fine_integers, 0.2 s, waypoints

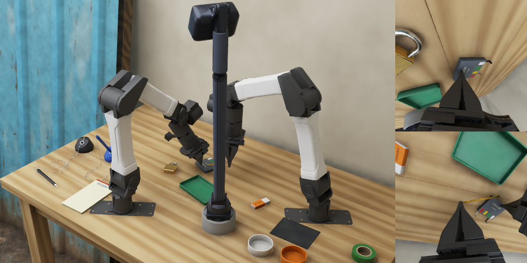R 230 -27 70, -1 2 -100, 14 99 2, 0. L 307 77 24, 1 -51 -86, 59 -69 42, 0. Camera -1199 -27 984, 87 6 -49, 7 -100 0
22967,-2732,7014,-2187,-31264,-254,4,30690,7747,2407,24939,8133,-2097,0

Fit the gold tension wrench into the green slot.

26354,-3729,6855,-92,-31326,-311,0,30687,7752,2407,24956,8146,-2106,0
